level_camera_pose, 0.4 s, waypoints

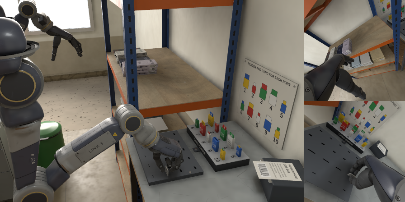R 39 558 650, 0 100 0, 96 0 26, 12, tips 16 34 124, 24 61 125, 6 61 125, -10 40 66, -21 39 60. L -376 324 1112, 0 100 0, -85 0 -52, 96, tips 15 12 123, 21 -106 124, 4 -106 125, -13 -107 122, -28 -104 102. Base. Camera 583, -1 44 90, 100 2 0
R510640413500600500596500526012t500500500i500500500m500500500r500500500l500500500 L406581528500600500415500448096t500500500i500500500m500500500r500500500l500500500 B500500500

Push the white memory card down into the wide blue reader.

R510640413500600500596500526004t499504500i500495500m500496500l501500499
